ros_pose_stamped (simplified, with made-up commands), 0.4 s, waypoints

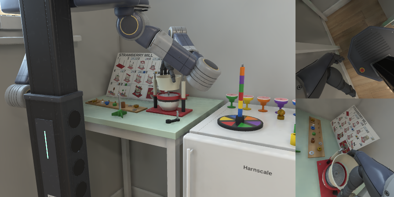R 404 -209 1013, 0 0 -100, 79 61 -1, 96, tips 2 -18 118, 24 118 115, 3 117 117, -15 113 115, -29 121 89. L 87 194 578, -67 -6 -74, -74 -6 67, 96, tips 15 12 123, 21 -106 124, 4 -106 125, -13 -107 122, -28 -104 102. Base. Camera -786 -679 1218, 88 43 -23, 43 -90 -3
right_pose: {position: {x: 0.4038, y: -0.2088, z: 1.0127}, orientation: {x: -0.442, y: -0.897, z: 0.003, w: 0.001}}
right_gripper: {position: 0.0960}
right_thumb: {thumb_x: 0.0020, thumb_y: -0.0176, thumb_z: 0.1184}
right_index: {index_x: 0.0241, index_y: 0.1176, index_z: 0.1155}
right_middle: {middle_x: 0.0032, middle_y: 0.1169, middle_z: 0.1167}
right_ring: {ring_x: -0.0151, ring_y: 0.1134, ring_z: 0.1152}
right_little: {little_x: -0.0293, little_y: 0.1208, little_z: 0.0885}
left_pose: {position: {x: 0.0868, y: 0.1938, z: 0.5782}, orientation: {x: 0.688, y: -0.631, z: -0.242, w: 0.264}}
left_gripper: {position: 0.0960}
left_thumb: {thumb_x: 0.0150, thumb_y: 0.0120, thumb_z: 0.1231}
left_index: {index_x: 0.0211, index_y: -0.1056, index_z: 0.1242}
left_middle: {middle_x: 0.0040, middle_y: -0.1062, middle_z: 0.1253}
left_ring: {ring_x: -0.0126, ring_y: -0.1069, ring_z: 0.1215}
left_little: {little_x: -0.0282, little_y: -0.1044, little_z: 0.1022}
base: {forward: 0.0000, left: 0.0000, turn_left: 0.000}

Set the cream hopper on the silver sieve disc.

right_pose: {position: {x: 0.4038, y: -0.2091, z: 1.0071}, orientation: {x: -0.442, y: -0.897, z: 0.003, w: 0.001}}
right_thumb: {thumb_x: 0.0012, thumb_y: -0.0036, thumb_z: 0.1228}
right_index: {index_x: 0.0235, index_y: 0.1138, index_z: 0.1172}
right_middle: {middle_x: 0.0031, middle_y: 0.1129, middle_z: 0.1179}
right_ring: {ring_x: -0.0148, ring_y: 0.1081, ring_z: 0.1171}
right_little: {little_x: -0.0290, little_y: 0.1211, little_z: 0.0886}
left_pose: {position: {x: 0.0867, y: 0.1941, z: 0.5781}, orientation: {x: 0.688, y: -0.631, z: -0.242, w: 0.265}}
base: {forward: 0.0001, left: 0.0001, turn_left: 0.000}
